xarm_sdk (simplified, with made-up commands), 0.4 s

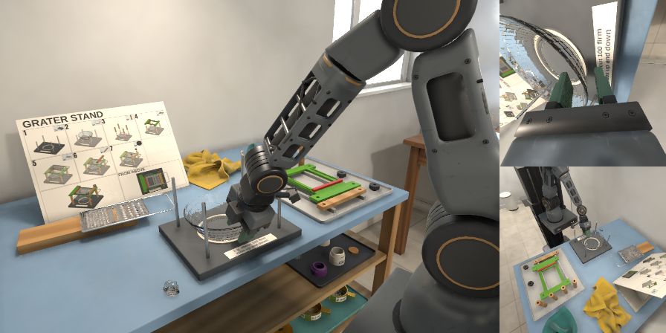R 463 59 916, 46 -8 -88, -87 17 -47, 38. Base. Camera 7 486 1305, 66 -66 -36, -71 -70 -2
arm.set_servo_cartesian([463.5, 58.6, 916.4, -151.8, 0.3, -100.7])
arm.set_gripper_position(346)
base.move(0.0, 0.0, 0.0)

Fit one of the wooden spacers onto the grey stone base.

arm.set_servo_cartesian([460.2, 59.3, 924.0, -151.8, 0.3, -100.7])
